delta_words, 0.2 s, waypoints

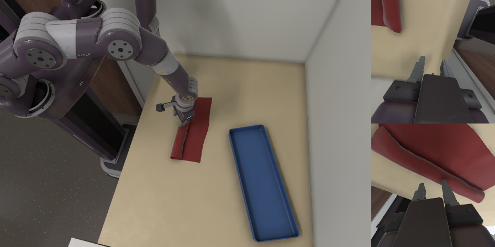R -107 778 434, -25 97 7, 44 18 -88, 43. L -182 714 646, 0 100 0, -98 0 21, 42. Base. Camera 826, -9 88 46, 99 11 0

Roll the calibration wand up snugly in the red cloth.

R left 2 down 5 tipaway 0 open 1 L right 0 B500500500
